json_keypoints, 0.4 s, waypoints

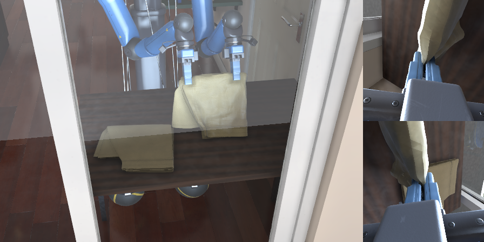R 505 88 223, 46 0 -89, 89 1 46, 8. L 504 282 224, 46 0 -89, -89 -2 -46, 8. Base. Camera 1903 -175 1037, -81 14 -58, 17 99 0
{"right": {"points": [450.2, 88.0, 330.0, 492.6, 88.1, 216.8, 517.8, 88.3, 229.9]}, "left": {"points": [448.6, 281.5, 330.6, 491.3, 281.6, 217.6, 515.9, 282.1, 230.3]}, "base": [0.0, 0.0, 0.000]}

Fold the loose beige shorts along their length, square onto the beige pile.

{"right": {"points": [456.4, 84.1, 357.5, 509.0, 84.8, 249.0, 529.8, 85.0, 261.8]}, "left": {"points": [454.6, 277.6, 357.5, 506.8, 278.2, 248.7, 528.4, 278.5, 262.0]}}
